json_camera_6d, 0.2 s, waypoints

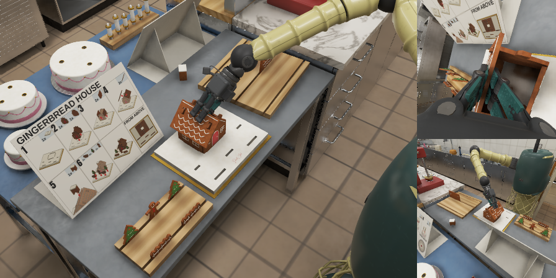R -30 -79 1307, -61 74 27, 45 5 89, 7. Camera 1082, -1 -65 -76
{"arm": {"position": [-0.030, -0.079, 1.307], "rotation": [-0.650, -0.669, 0.361, 0.448, 0.046, 0.893], "gripper": 0.007}}

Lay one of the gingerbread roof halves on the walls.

{"arm": {"position": [-0.030, -0.079, 1.308], "rotation": [-0.651, -0.668, 0.359, 0.448, 0.044, 0.893], "gripper": 0.019}}
